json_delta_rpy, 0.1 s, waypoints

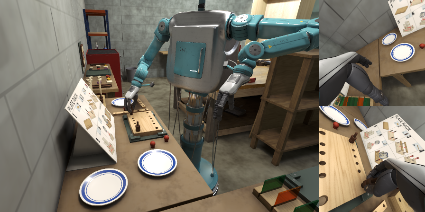R 396 -193 71, 3 -4 -100, 98 17 2, 13, tips 16 32 124, 24 61 125, 7 60 126. L 401 369 243, 0 0 -100, -100 0 0, 96, tips 15 12 123, 21 -106 124, 4 -106 125. Base. Camera 1000 613 516, -67 -63 -39, -69 72 1

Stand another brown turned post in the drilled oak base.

{"right": {"position": {"x": 0.0, "y": 0.0, "z": -8.0}, "rotation": {"roll": 0.4, "pitch": 0.5, "yaw": 0.0}, "grip": 0.01, "thumb": {"thumb_x": 1.2, "thumb_y": 13.1, "thumb_z": -3.8}, "index": {"index_x": -1.1, "index_y": -5.1, "index_z": -1.4}, "middle": {"middle_x": -0.4, "middle_y": -7.8, "middle_z": -3.1}}, "left": {"position": {"x": 0.9, "y": -0.2, "z": -0.1}}, "base": {"forward": 0.6, "left": 0.0, "turn_left": 0.0}}
